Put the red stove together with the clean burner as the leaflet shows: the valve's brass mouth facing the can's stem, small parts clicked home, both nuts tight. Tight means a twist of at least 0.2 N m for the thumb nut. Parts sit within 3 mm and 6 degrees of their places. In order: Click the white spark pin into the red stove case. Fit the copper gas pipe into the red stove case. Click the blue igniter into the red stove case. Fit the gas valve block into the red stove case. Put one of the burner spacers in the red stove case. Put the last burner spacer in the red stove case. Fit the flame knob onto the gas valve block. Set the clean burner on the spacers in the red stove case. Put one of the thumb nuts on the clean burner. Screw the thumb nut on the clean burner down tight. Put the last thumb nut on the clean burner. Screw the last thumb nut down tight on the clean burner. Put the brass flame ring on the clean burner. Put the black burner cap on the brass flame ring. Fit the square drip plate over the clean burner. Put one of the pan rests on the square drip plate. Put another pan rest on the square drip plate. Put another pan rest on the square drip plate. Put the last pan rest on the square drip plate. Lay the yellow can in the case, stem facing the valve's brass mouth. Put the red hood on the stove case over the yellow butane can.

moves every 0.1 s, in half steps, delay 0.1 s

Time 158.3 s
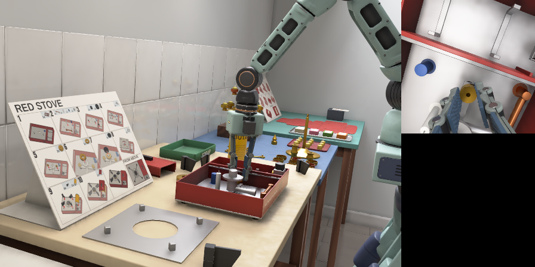C511 R539588560500600501600500500024e592450540

R502504493497620499500
R502504493498618501500
R502504493498618501500e497518451
R502504493497614499500
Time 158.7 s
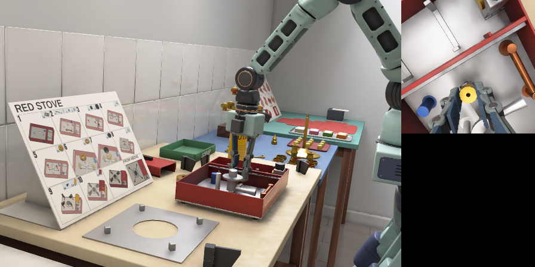C511 R540588560500600500570501429024e591452533

R502504493499596498500
R502504493499574498500
R502504493497542499500
R500504494497514499500
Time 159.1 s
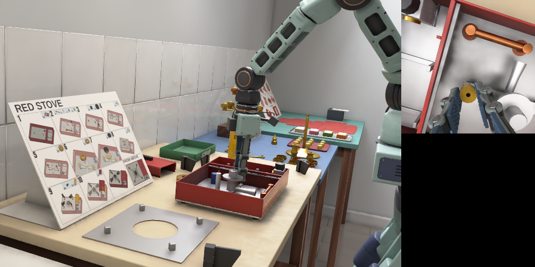C511 R540588560500600501511501401024e591456524

hold
hold
R500500494497498499510
R502498493497490499500
R501492496497450499500
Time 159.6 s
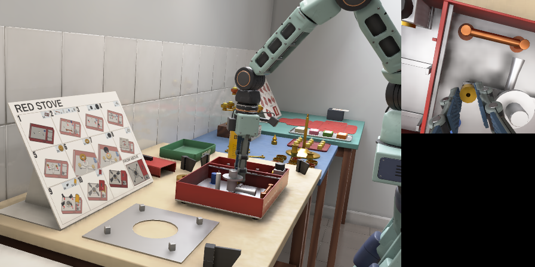C511 R540588560500600500511500401029e591456523

R503486501498408501500
R501488502498390501500
R500494500500384500500
R497498499501382502500
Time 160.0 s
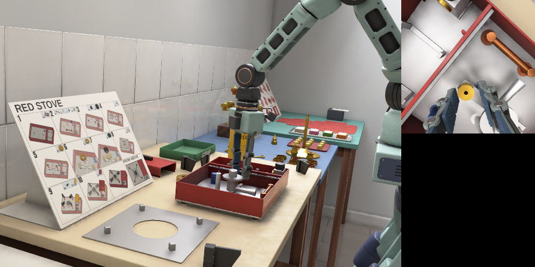C511 R540586559500600499562499421034e593452530

R500498500501384502500
R503498501500386500500
R500500500500384500500
R498500501501384502500
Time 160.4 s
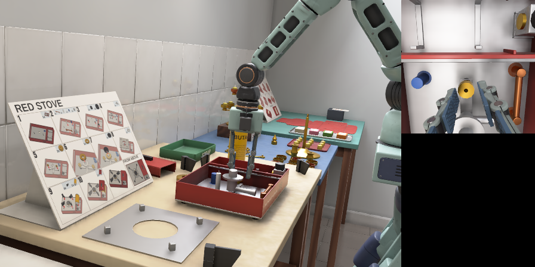C511 R540585559500600500600500497034e594449538

R500500500499386503500
R500500500500386500500
R500500500500384500500
R500500500500384500500
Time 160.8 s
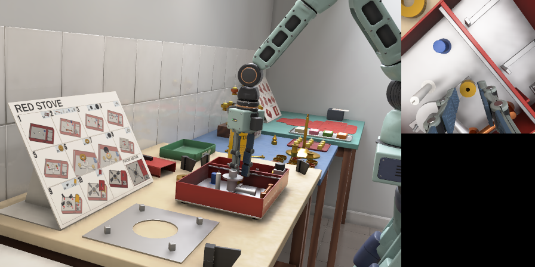C511 R540586559500600500558500582034e595448549

R501500502500386500500
R500500500501384502500
R500500500501386502500
R500500500500386500500
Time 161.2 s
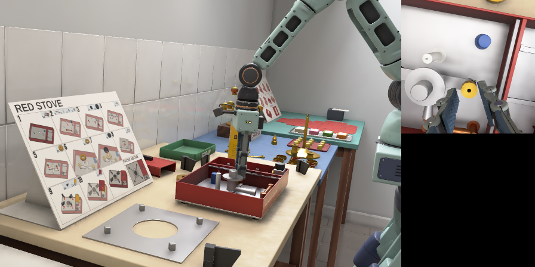C511 R540586559500600500474500597034e596448557

R500500500500388500500
R500500500500388500500
R502500499500386500500
R500500500501384502500
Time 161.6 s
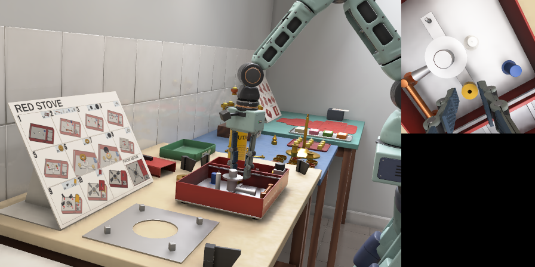C511 R540586559501600500410501543034e596449566

R500500500501384502500
R500500500500386500500
R500502500500392500500
R501502502500434500500
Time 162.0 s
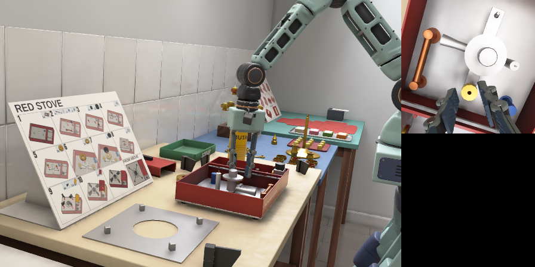C511 R540586559500600500409500459034e597451574

R500500500
hold
hold
R501506502
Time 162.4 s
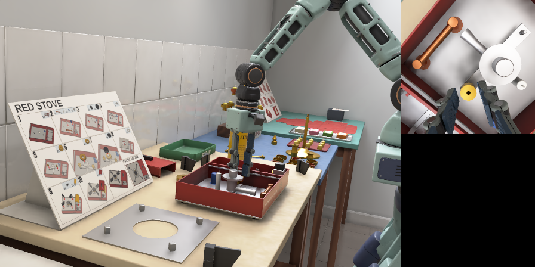C511 R540586559501600500418500442034e597451575

R501512502
R500514500
R499510498
R500506500
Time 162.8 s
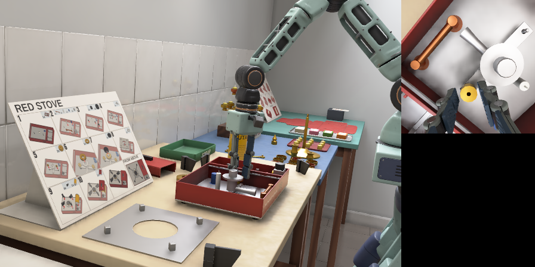C511 R540588559501600499418500443034e596452576

hold
hold
hold
R500500500500498500480
hold
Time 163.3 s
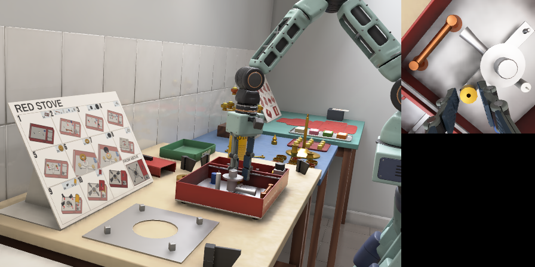C511 R540588559501600500418500443034e596453576

hold
hold
hold
hold
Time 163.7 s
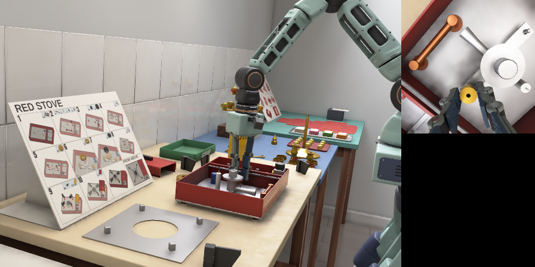C511 R540588559501600500419500442026e596453576

R500500500500528500500
R500500500500574500500
R500500500500608500500
R500500500500616500500
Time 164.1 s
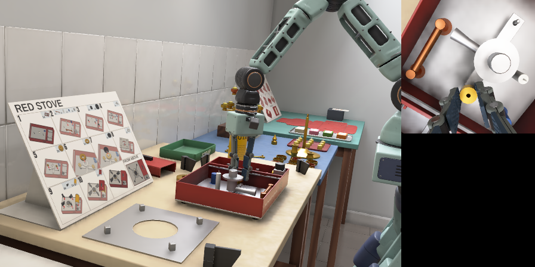C511 R540588559500600499403500475026e595451571

R502500499499618498500e495488453
R503500501499618498500
R504500501499616498500
R504500501499618498500
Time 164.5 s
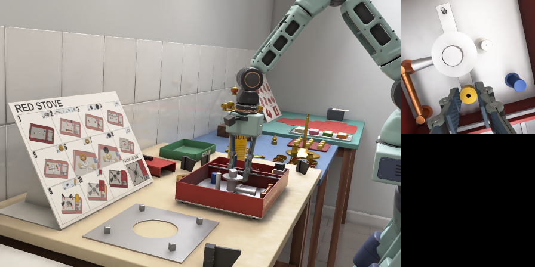C511 R539588559500600499413500550026e594450564

R504500499499618496500
R506500498499616496500
R506502498499618496500
R506502498497618497500
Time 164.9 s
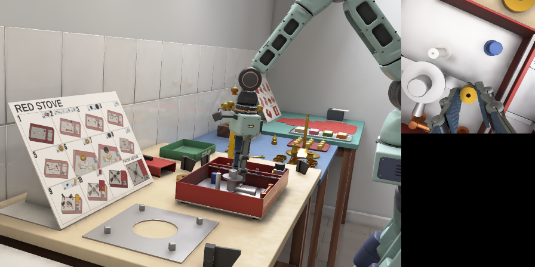C511 R539588560499600500495500600026e593449553

R507502496497618497500
R507502496499616498500
R506502494499618498500
R506502494497618497500
